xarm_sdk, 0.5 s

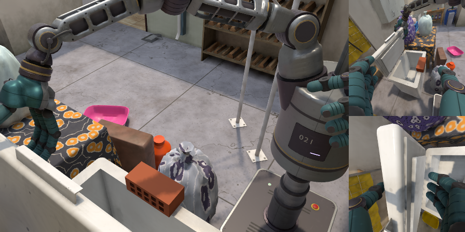R 953 -693 387, 58 0 -81, -81 0 -58, 136, tips 0 -83 232, 37 81 235, 0 81 235, -37 81 235. L 495 15 600, 42 -78 -45, -91 -36 -22, 202, tips 0 120 232, 37 -117 234, 0 -117 234, -37 -117 234. Camera 1149 47 1010, -62 -46 -63, -59 81 0
right.set_servo_cartesian([953.4, -692.8, 387.4, -144.4, -0.2, -89.8])
right.set_gripper_position(572)
right.move_thumb(0.0, -83.4, 231.7)
right.move_index(36.8, 81.2, 235.1)
right.move_middle(0.0, 80.6, 234.6)
right.move_ring(-36.8, 81.2, 235.0)
left.set_servo_cartesian([495.4, 14.8, 600.2, -153.8, -59.7, -91.4])
left.set_gripper_position(850)
left.move_thumb(0.0, 119.6, 231.8)
left.move_index(36.8, -116.9, 234.5)
left.move_middle(0.0, -116.9, 234.5)
left.move_ring(-36.8, -116.9, 234.5)

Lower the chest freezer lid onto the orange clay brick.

right.set_servo_cartesian([919.2, -691.5, 380.0, -142.9, 0.2, -90.0])
right.set_gripper_position(505)
right.move_thumb(0.0, -83.4, 231.5)
right.move_index(36.9, 64.8, 234.3)
right.move_middle(0.0, 63.9, 234.6)
right.move_ring(-36.9, 63.8, 234.2)
left.set_servo_cartesian([496.4, 14.4, 599.9, -153.7, -59.7, -91.4])
